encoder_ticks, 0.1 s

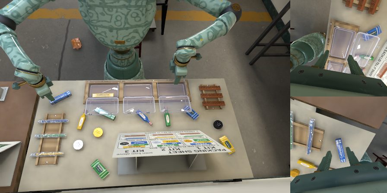R joints 55 60 -59 102 104 -108 -49, 451 -348 74, 0 0 -100, -86 -51 0, 46. L joints 81 65 -85 123 112 -104 1, 392 285 131, 1 1 -100, 100 0 1, 60. Torso joints 353. Base. Camera 876 56 883, -44 8 -89, 6 100 6
2678,2727,1380,3209,3235,819,1488,46,2967,2784,1084,3442,3324,860,2056,60,353,0,0,2048

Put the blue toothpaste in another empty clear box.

2660,2722,1379,3202,3212,840,1482,46,2967,2784,1084,3442,3324,860,2056,60,353,0,0,2048
